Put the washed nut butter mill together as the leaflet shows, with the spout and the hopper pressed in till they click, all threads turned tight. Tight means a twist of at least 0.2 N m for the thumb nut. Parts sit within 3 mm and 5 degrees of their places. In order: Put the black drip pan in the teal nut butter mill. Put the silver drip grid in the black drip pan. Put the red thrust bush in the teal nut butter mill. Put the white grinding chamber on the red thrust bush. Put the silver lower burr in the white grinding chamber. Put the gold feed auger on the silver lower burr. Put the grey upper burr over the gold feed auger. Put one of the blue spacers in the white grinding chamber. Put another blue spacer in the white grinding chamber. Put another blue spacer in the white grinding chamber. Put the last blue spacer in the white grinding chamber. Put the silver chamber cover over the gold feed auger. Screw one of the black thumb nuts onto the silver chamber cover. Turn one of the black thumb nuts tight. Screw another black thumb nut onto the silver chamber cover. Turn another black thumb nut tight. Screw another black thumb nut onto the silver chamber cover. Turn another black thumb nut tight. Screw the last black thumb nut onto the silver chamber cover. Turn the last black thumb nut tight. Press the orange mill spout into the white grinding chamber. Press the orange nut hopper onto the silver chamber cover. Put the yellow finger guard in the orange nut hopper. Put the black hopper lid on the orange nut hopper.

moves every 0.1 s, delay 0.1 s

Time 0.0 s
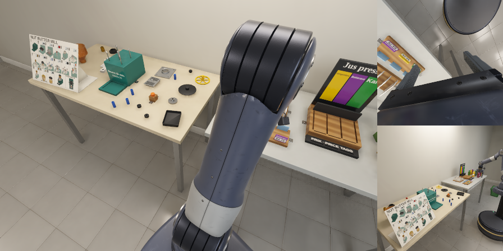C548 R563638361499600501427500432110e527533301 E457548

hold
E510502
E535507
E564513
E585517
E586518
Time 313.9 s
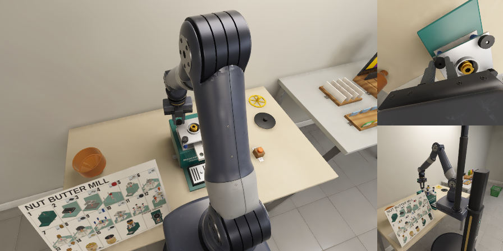C553 R491660371500600500599500513025e512541315 E483553

R501500499500523500500
R501500499500544500500
R501500499501553500500
R501500499501555500500
R501500499500554500500
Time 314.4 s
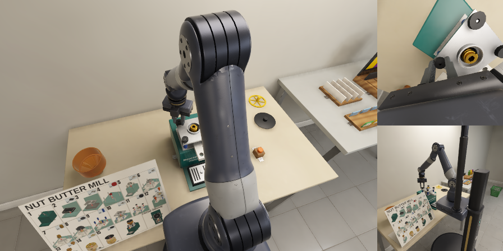C553 R491660371500600500591500459025e512541315 E483553

R501500499500555500500
R501500499501556500500
R501500499501556500500
R501499499501555500500
R501499499501555500500
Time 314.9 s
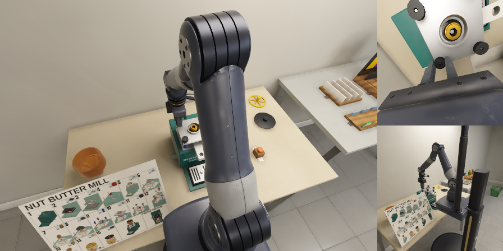C553 R491660371500600500511500401025e512541315 E483553

R501499499501554500500
R501499499501555500500
R501499499501556500500
R501499499501556500500
R501499499500554500500
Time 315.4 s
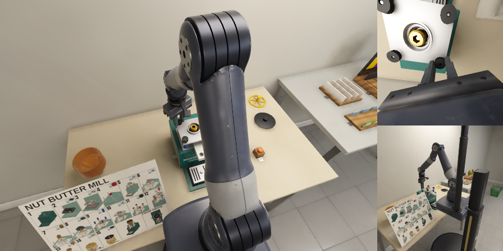C553 R491660371500600500420500440025e512541315 E483553

R501499499500555500500
R501499499501555500500
R501499499501555500500
R501499499500555500500
R501499499500555500500
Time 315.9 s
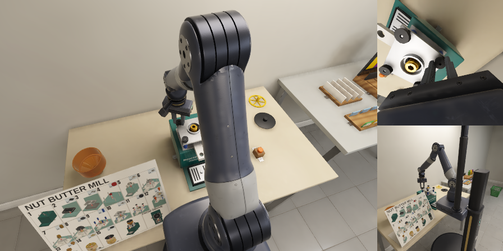C553 R491660371500600500408500538025e512541315 E483553

R500499499501555500500
R500499499501555500500
R500499499501556500500
R501499499501556501500
R501499499501555501500
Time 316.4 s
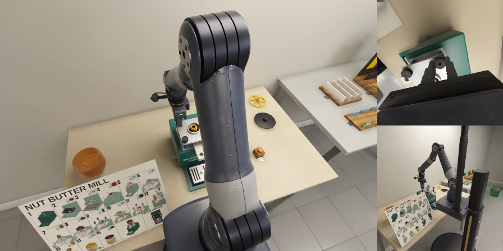C553 R491660371500600500487500599025e512541315 E483553

R501499499501555500500
R501499499501556500500
R500499499501552500500
R501499499500532500500
hold
